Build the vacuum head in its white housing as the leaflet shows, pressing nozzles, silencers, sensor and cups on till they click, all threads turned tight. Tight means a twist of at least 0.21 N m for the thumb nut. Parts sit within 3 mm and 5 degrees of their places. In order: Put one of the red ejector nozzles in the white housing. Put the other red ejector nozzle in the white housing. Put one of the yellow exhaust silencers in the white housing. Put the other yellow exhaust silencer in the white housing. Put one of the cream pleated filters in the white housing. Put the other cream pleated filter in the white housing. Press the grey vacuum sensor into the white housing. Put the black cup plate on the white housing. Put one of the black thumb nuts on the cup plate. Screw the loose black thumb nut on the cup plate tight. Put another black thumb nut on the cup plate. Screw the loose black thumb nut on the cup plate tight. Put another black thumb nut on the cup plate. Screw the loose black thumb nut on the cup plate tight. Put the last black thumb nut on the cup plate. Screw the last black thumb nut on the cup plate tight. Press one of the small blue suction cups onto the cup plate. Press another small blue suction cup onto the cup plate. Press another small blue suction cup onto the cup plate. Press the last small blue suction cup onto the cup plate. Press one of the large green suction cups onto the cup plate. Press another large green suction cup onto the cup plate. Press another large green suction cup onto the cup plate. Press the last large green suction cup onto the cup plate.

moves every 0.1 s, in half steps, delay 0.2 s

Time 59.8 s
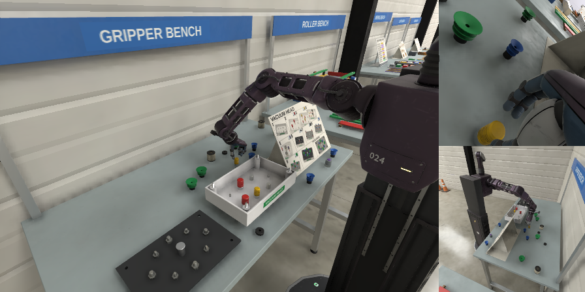C528 R519643492500600500575500566032t513517604i520561605m506561605r492533555l482532550e547551468

R501506497t500503500i500496500m500495500
Rt500504500i500496500m500495500
Ri500496500
Rt499504500i500496500m500495500
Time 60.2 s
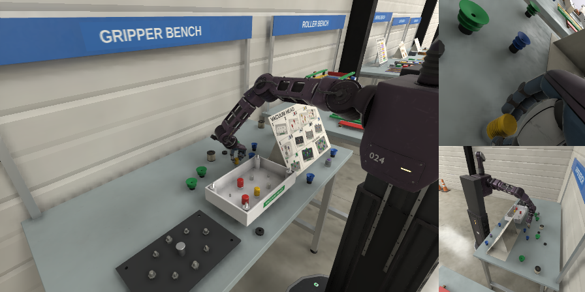C528 R519646492500600500575500566024t513520604i520557605m506556605r492533555l482532550e546553467

Rt499504500i500496500m500495500
Rt500499500i500495500m499500500
Rt500503499i500499500m499499499
R501486495500498500500t501508498i499498499m499497498r500500499l500501499
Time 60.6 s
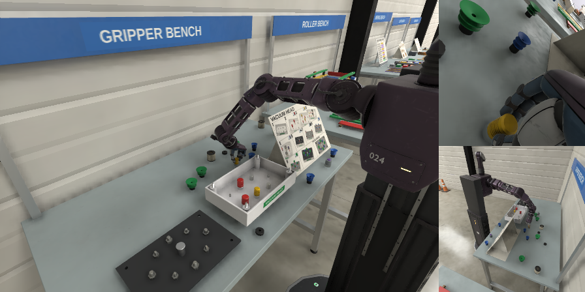C528 R519646492500600500575500566017t512522605i520553605m506552606r492533555l482532550e546553467

R499462491500492500500t501513497i499497499m500494498r500500497l501500498
R498448482500482500500t501510498i499497499m500496499
R498452473500470500500i499495499m500495499l501500498
R496462467500462500500t501510498i499494498m500494498r500500498l500500498
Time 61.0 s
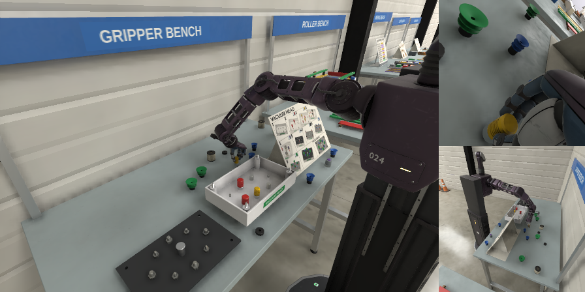C528 R518643491500600500573500568016t513523604i520553605m505551605r492533554l482533549e547550468

R494470466500460500500t501511497r500500498
R494476466500460500500t501512497i499494498m500494497r500500498l500500498e517480508
R494478466500460500500r500500498
R495480465500460500500r500500498l500501498
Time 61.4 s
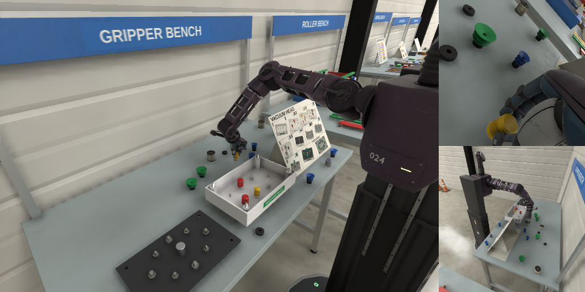C528 R518635486500600500554500584016t513523605i520552605m505551606r492533551l482533547e551542470

R496480467500460500500r500501498
R495480465500460500500
R494480466500460500500l500501498
R494482466500460500500
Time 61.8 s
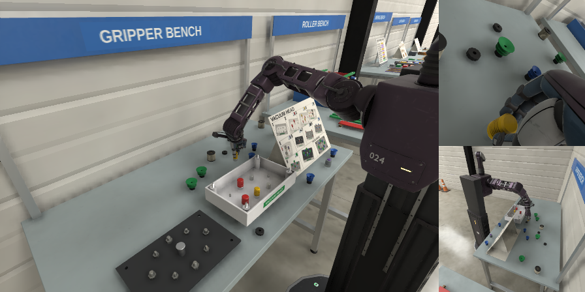C528 R516630479500600500528500596015t513524605i520552605m505551605r492533549l482534545e554538471

R494482466500460500500r499501499
R495480465499460498500
R495480465499460498500
R495482465500460500500
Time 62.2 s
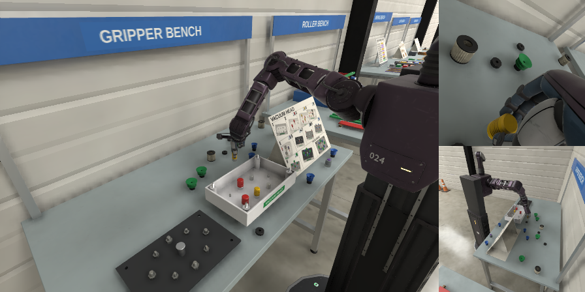C528 R515627472500600501499499600015t513524605i520552605m505551605r492534548l482534543e556534472

R494482466500460500500
R494482466500460500500
R495480468500460500500
R494482466498460501500e516486504
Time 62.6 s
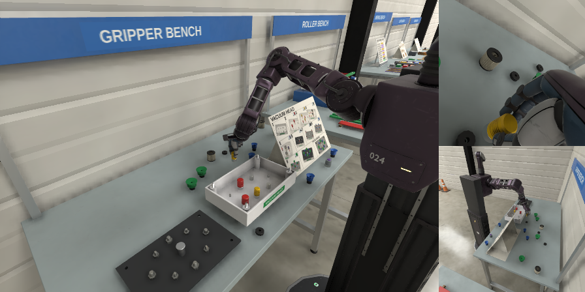C528 R514623466500600501470500595015t513524605i520552605m505551605r491535548l482535543e558530472

R494482466498460501500
R495482465500460500500
R495484465500458500500
R495486465500460500500
